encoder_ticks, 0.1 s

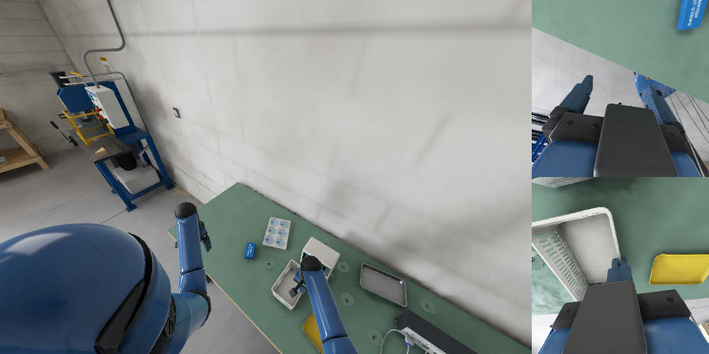R joints -31 17 68 0 -85 44, 467 22 884, 0 0 -100, -22 -98 0, 3. L joints 44 13 100 0 -113 -44, 386 512 1032, 0 0 -100, 0 -100 0, 94. Torso joints 845. Base. Camera 108 37 1784, 71 34 -62, 43 -90 0
1690,2239,2822,2050,1083,2549,3,2549,2198,3185,2048,760,1547,94,845,0,0,2048

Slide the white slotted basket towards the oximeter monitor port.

1681,2251,2799,2044,1092,2559,0,2549,2199,3185,2048,760,1547,94,845,0,0,2048
